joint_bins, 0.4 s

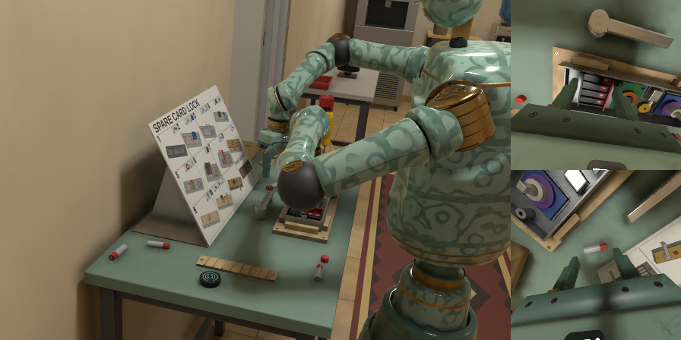R joints 101 27 -113 100 112 -81 -57, 470 -114 56, 1 0 -100, 46 89 0, 62. L joints 68 25 -80 117 108 -123 131, 364 60 49, 0 0 -100, 0 -100 0, 63. Torso joints 324. Base. Camera 208 1251 613, 21 -90 -37, -96 -26 8

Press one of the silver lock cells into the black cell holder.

127 128 128 128 127 128 128 144 148 158 133 159 164 124 137 146 128 128 128 128
